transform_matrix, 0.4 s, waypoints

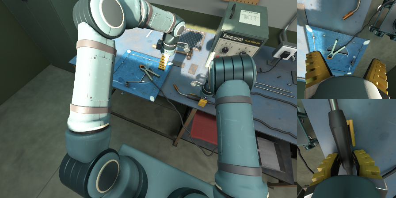R 618 -80 875, 0 0 -100, 100 2 0, 31. L 627 183 1074, 0 11 -99, -100 -8 -1, 87. Camera 75 29 1570, 50 23 -83, 41 -91 0
right matrix: -0.018 1.000 -0.001 0.618 1.000 0.018 0.000 -0.080 0.000 -0.001 -1.000 0.875; gripper: 0.031
left matrix: 0.078 -0.997 0.002 0.627 -0.991 -0.077 0.110 0.183 -0.109 -0.010 -0.994 1.074; gripper: 0.087

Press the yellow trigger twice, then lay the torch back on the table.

right matrix: -0.017 1.000 0.000 0.614 1.000 0.017 0.001 -0.080 0.001 0.000 -1.000 0.914; gripper: 0.060
left matrix: 0.078 -0.997 0.002 0.627 -0.991 -0.077 0.110 0.183 -0.109 -0.011 -0.994 1.074
